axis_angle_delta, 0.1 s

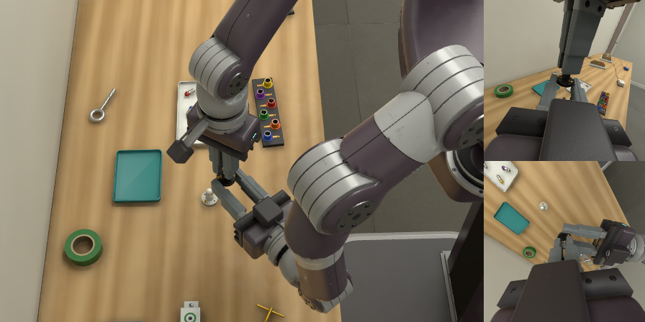R 431 126 1069, 0 1 -100, -86 52 0, 10. L 428 131 1029, 61 -79 -1, -79 -61 0, 28. Camera 402 792 2088, 0 -55 -83, -100 2 -2

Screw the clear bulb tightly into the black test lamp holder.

right position: -0.1 0.0 0.0; rotation: -0.01 0.01 -1.00 5.5; gripper: 0.7
left position: 0.0 0.0 0.0; rotation: -0.17 0.23 0.96 0.2; gripper: 0.0
